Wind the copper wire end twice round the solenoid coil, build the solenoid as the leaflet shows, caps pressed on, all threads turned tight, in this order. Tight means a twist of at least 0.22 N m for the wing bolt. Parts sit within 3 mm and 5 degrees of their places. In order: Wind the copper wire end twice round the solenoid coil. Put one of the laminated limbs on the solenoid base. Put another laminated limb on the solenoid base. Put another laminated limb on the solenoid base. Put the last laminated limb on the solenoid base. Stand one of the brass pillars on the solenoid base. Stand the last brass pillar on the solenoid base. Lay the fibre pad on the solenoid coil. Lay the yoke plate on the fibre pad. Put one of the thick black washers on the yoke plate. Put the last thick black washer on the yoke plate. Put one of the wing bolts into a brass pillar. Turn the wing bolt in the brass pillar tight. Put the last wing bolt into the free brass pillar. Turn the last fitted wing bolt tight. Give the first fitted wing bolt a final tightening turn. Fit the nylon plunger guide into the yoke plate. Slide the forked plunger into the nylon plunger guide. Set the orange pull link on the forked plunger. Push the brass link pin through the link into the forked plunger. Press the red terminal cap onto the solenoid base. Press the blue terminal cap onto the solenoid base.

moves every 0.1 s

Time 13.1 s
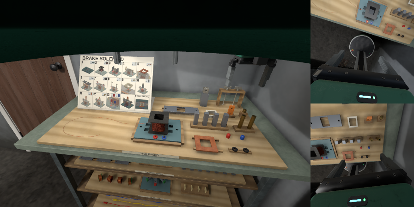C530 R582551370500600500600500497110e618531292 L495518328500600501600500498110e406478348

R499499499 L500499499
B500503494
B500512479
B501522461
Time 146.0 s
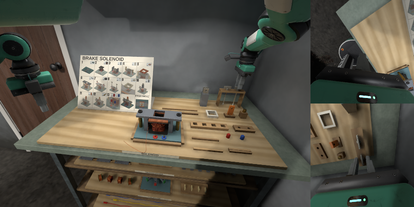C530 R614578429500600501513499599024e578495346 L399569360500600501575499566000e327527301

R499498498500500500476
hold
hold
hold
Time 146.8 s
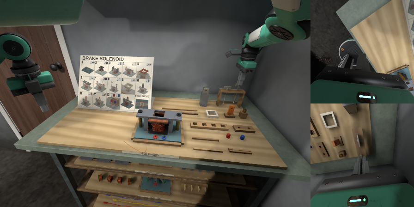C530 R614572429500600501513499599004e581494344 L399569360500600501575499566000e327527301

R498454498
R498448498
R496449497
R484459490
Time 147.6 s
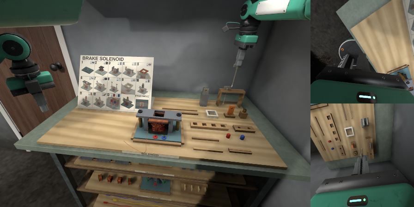C530 R596544417501600501513499599004e597486325 L399569359500600501575499566000e327527301

R454499471
R455500472
R454500472
R454499471
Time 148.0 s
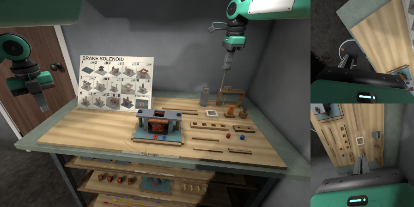C530 R577544405501600501513499599004e601485315 L399569359500600501575499566000e327527301

R454499471
R455499472
R455499472
R454499472
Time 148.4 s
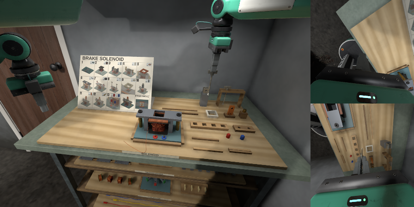C530 R558544393501600501513499599004e603485311 L399569359500600501575499566000e327527301

R454499472
R454499471
R455499472
R456499472
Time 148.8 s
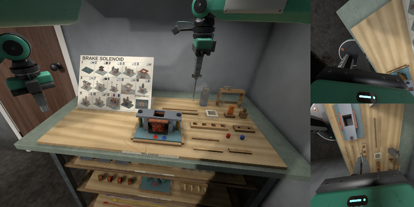C530 R538544381501600501513499599004e601490311 L399569359500600501575499566000e327527301

R457501473
R466510478
R477520485
R488520492
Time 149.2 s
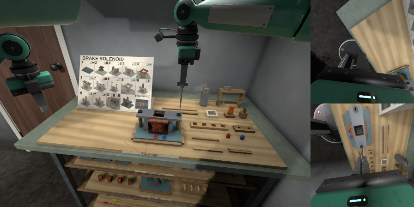C530 R525550372501600500513499599004e597497313 L399569359500600501575499566000e327527301

R497514497
R500507499
hold
hold
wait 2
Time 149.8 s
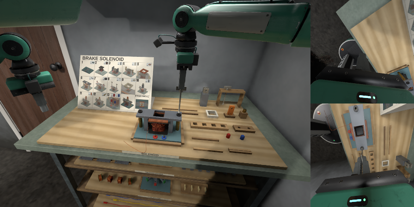C530 R525553372501600500513499599004e596499312 L399569359500600501575499566000e327527301

hold
R501499499
hold
hold
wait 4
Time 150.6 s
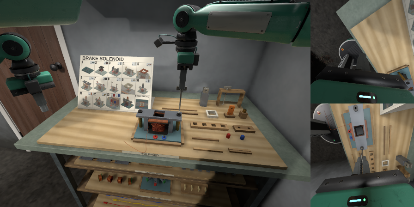C530 R525553372501600500513499599004e596499312 L399569359500600501575499566000e327527301

R499501499500501500500
R499504498
R499505498
R499504498
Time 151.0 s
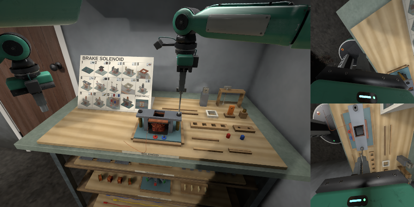C530 R525555372500600500514500599004e596500312 L399569359500600501575499566000e327527301

R500502499
R500500499
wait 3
R499499500
R499501500
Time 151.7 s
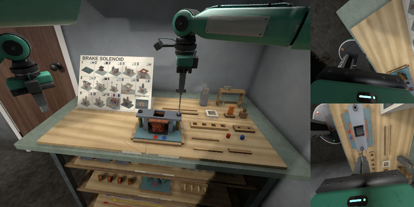C530 R525556372501600500514500599004e595500312 L399569359500600501575499566000e327527301

R499503499
R500503498
hold
R500499499
hold
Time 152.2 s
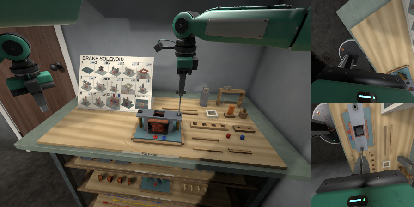C530 R525557372501600500514500599004e595500312 L399569359500600501575499566000e327527301

R499499499
R499501499
R499503499
R500505499
R500505498
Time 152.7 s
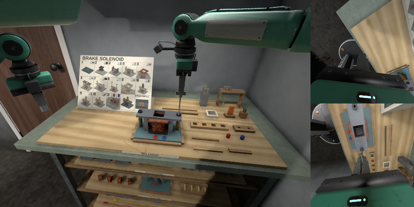C530 R525558372501600500514500599004e595501311 L399569359500600501575499566000e327527301

hold
hold
hold
R499507499
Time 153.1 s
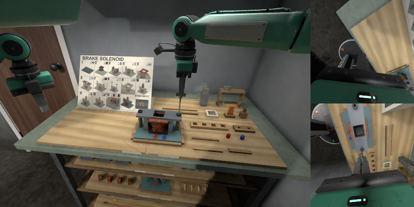C530 R525560372501600501514499599004e595501311 L399569359500600501575499566000e327527301

R499517499
R500527499
R500533499501501501500
R500530499
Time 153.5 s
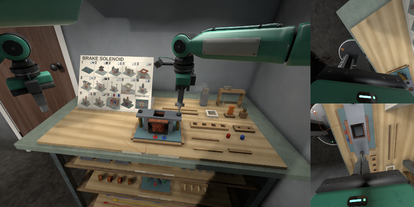C530 R525573372500600501515499599004e593505309 L399569359500600501575499566000e327527301

R500523499500500500500
R500514499
R499507499500504500500
R499503499500523500500
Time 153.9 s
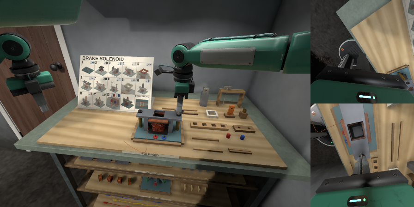C530 R525578372500600500521500598004e591507309 L399569359500600501575499566000e327527301

R500501499500544500500
R500501499500553500500
R500501499500551501540
R500501499500532501540
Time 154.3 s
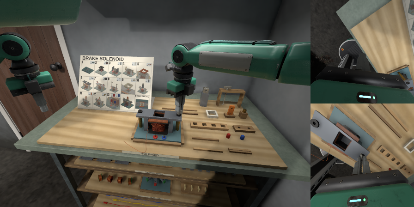C530 R525578372500600501581500559016e588513304 L399569359500600501575499566000e327527301

R500501499500511500540
R499499499500502500523
R499499499
hold
R500499501500499500500
